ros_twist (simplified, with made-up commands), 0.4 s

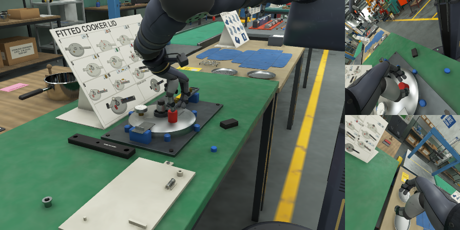R 419 -436 312, 0 0 -100, 100 0 0, 40, tips 15 19 124, 24 75 125, 6 74 125, -10 40 66, -21 39 60. L 362 275 108, 1 0 -100, 7 100 0, 25, tips 15 -27 125, 23 -67 126, 6 -67 125, -10 -40 66, -22 -39 60. Camera -139 1005 457, 53 -75 -39, -82 -58 -1

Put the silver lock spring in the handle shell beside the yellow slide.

right_twist: {linear: {x: 0.000, y: 0.000, z: 0.000}, angular: {x: 0.00, y: 0.00, z: 0.00}}
right_gripper: {position: 0.041}
right_thumb: {thumb_x: 0.000, thumb_y: 0.000, thumb_z: 0.000}
right_index: {index_x: 0.000, index_y: 0.000, index_z: 0.000}
right_middle: {middle_x: 0.000, middle_y: 0.000, middle_z: 0.000}
right_ring: {ring_x: 0.000, ring_y: 0.000, ring_z: 0.000}
right_little: {little_x: 0.000, little_y: 0.000, little_z: 0.000}
left_twist: {linear: {x: -0.091, y: 0.156, z: -0.008}, angular: {x: 0.00, y: 0.00, z: 1.22}}
left_gripper: {position: 0.025}
left_thumb: {thumb_x: 0.000, thumb_y: 0.000, thumb_z: 0.000}
left_index: {index_x: 0.000, index_y: 0.000, index_z: 0.000}
left_middle: {middle_x: 0.000, middle_y: 0.000, middle_z: 0.000}
left_ring: {ring_x: 0.000, ring_y: 0.000, ring_z: 0.000}
left_little: {little_x: 0.000, little_y: 0.000, little_z: 0.000}
